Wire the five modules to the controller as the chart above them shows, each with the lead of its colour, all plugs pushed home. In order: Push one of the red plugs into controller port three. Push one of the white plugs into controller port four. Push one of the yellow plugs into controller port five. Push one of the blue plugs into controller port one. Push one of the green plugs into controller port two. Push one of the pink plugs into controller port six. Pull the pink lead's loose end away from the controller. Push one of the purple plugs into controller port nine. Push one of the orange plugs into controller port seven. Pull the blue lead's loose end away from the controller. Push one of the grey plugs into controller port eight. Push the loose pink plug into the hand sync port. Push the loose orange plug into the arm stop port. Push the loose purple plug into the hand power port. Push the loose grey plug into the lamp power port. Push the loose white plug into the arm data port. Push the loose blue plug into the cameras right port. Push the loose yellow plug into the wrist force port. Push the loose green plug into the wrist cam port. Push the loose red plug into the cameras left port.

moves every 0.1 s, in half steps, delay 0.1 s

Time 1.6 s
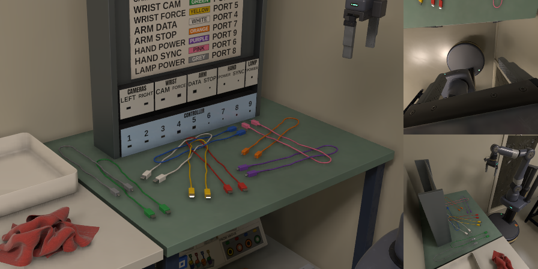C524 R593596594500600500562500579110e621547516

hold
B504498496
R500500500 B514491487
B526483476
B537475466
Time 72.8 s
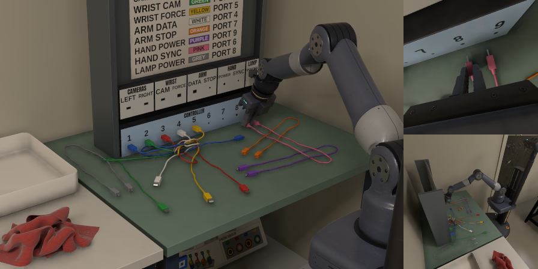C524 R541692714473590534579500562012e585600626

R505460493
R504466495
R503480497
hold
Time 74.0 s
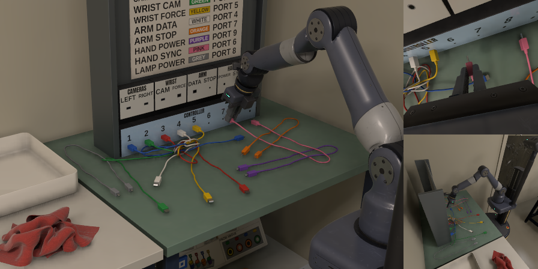C524 R524682694472590534578501562012e580587613

R460546524499498502500
R476534528
R488510515
R496496505
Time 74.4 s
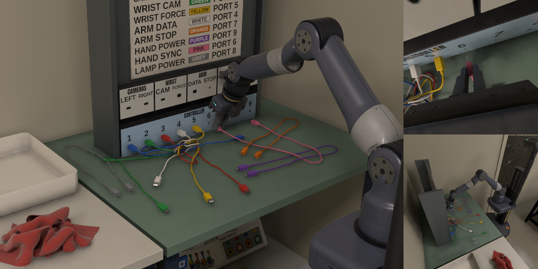C524 R517689697472590533578502563012e574595616

hold
hold
hold
R501496504
R497496508
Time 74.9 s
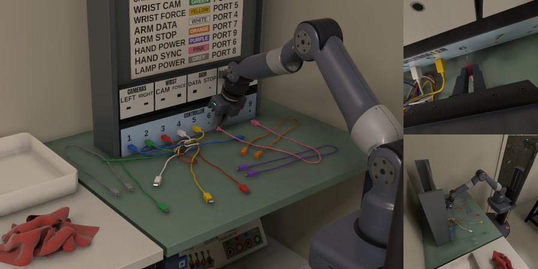C524 R516689698472590533578502563012e574595617

R494496511
R494498511
R492498510
R492498510
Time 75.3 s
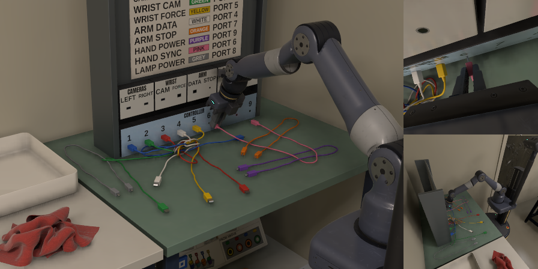C524 R515689700472590533578502563012e573597618

R492498512
R491498514
R491498514
R490498516
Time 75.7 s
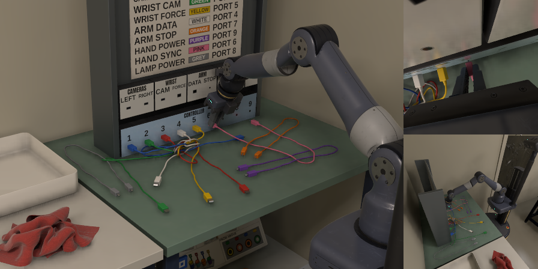C524 R513689702472591532578502563012e572600619

R492498512
hold
R499498504
R503498497
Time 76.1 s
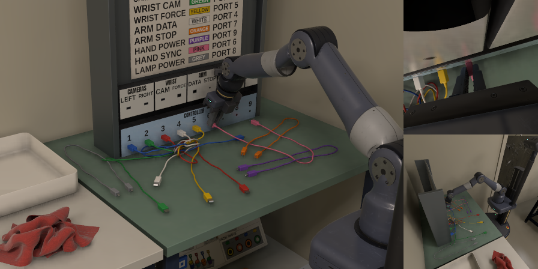C524 R513689702472591532578502563012e572601620

R505498498
R505498498502500501500
hold
hold
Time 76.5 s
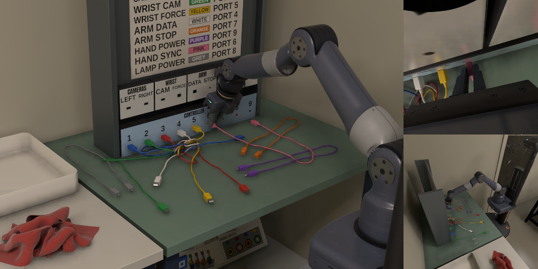C524 R513689702471590533578501563012e572600619

R503498499500500500514
R502498501500502500511
hold
R501498498500500500500
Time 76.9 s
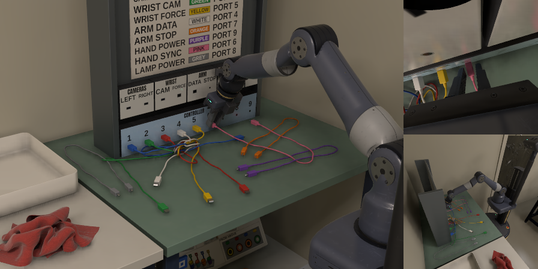C524 R513689703472590534578501562023e572600619

hold
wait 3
R512470489
R526444481500500500497
R554448496499500497507
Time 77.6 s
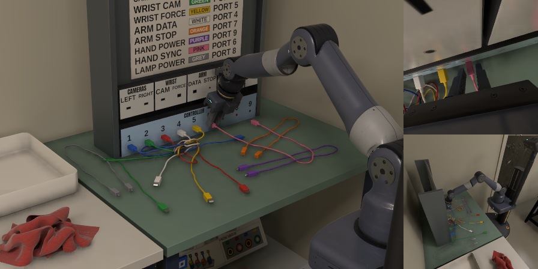C524 R514687702472590533578501563023e573598618

R581472516495500496500
R596488529495500496500
R597492532495502496500
R597498532496502494500
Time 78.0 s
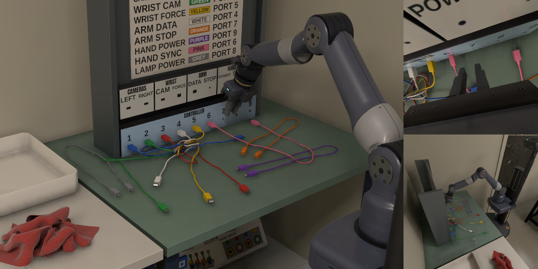C524 R529679704473591532578501563020e581591617

R599506532496502494500
R593516532496500494500
R581522530496500494500
R547528523
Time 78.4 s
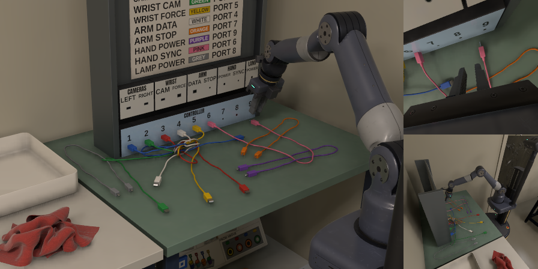C524 R549681711477593529579500562020e590592622

R513530511499502497500
R499518504
R500504500500500500500
hold
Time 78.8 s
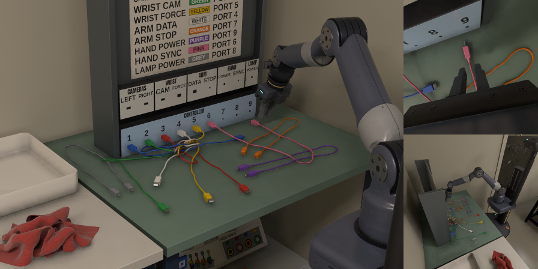C524 R555686715479594527579500561020e592596626

hold
R496506501500504500490
R491514501500506500500
R491520501
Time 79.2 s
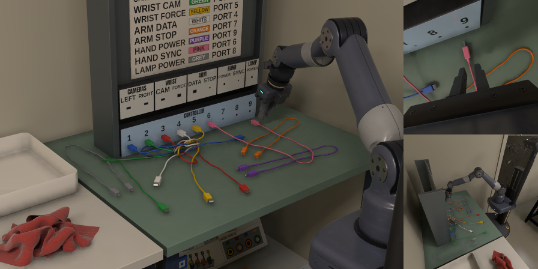C524 R555687715479594527580500560015e591596626

R492520504
R494520504
R496518505
R499516504
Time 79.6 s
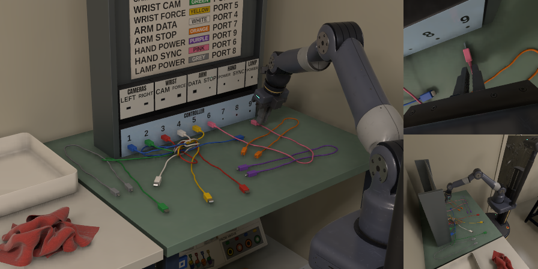C524 R553692716480594528580500559010e590599628

R499512502
hold
hold
R500498500500500500491
